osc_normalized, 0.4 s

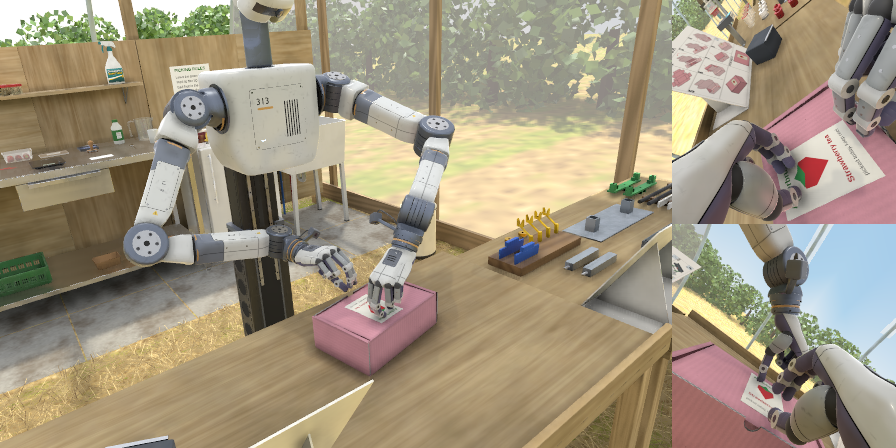R 440 -37 120, 67 18 -72, 70 16 69, 15, tips 15 32 124, 23 62 126, 6 62 126, -10 40 66, -22 39 60. L 556 -18 100, 0 0 -100, -21 98 0, 21, tips 16 -29 125, 24 -65 125, 7 -66 125, -10 -40 66, -22 -39 60. Base. Camera 1262 -624 669, -77 53 -36, 59 81 -7

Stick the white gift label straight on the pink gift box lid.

[-0.025, -0.003, 0.008, 0.009, -0.043, 0.001, 0.68, 0.000, 0.000, 0.000, 0.000, 0.000, 0.000, 0.000, 0.000, 0.000, 0.000, 0.000, 0.000, 0.000, 0.000, 0.000, 0.000, 0.000, 0.000, 0.000, 0.000, 0.000, 0.54, -0.008, 0.005, -0.009, 0.000, 0.000, 0.000, 0.000, 0.000, 0.000, 0.000, 0.000, 0.000, 0.000, 0.000, 0.000, 0.000, 0.000, 0.000]
